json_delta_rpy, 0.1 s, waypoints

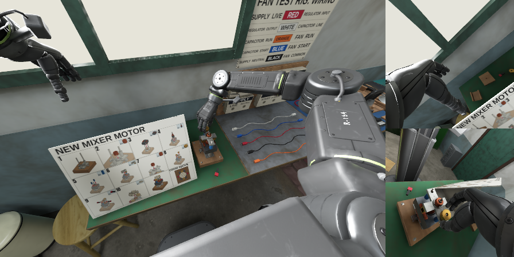R 476 -201 963, 0 1 -100, -50 87 1, 32, tips 12 17 104, 20 61 105, 6 61 105, -8 34 55, -18 32 50. L 499 177 1219, 0 0 -100, -100 0 0, 81, tips 13 10 103, 18 -89 104, 3 -90 105, -11 -90 102, -24 -88 86. Base. Camera 129 -24 1389, 63 -20 -75, -31 -95 0

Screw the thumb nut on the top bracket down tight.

{"right": {"position": {"x": 1.2, "y": 1.5, "z": -5.4}, "rotation": {"roll": -0.1, "pitch": -0.4, "yaw": -0.3}, "thumb": {"thumb_x": -0.5, "thumb_y": -0.3, "thumb_z": 0.0}, "index": {"index_x": 0.0, "index_y": -0.1, "index_z": 0.0}, "middle": {"middle_x": 0.0, "middle_y": 0.1, "middle_z": 0.0}, "ring": {"ring_x": -0.1, "ring_y": 0.0, "ring_z": -0.4}, "little": {"little_x": 0.3, "little_y": -0.1, "little_z": -0.5}}, "left": {"position": {"x": -0.3, "y": 0.5, "z": -0.8}}, "base": {"forward": -0.3, "left": -0.3, "turn_left": 0.0}}
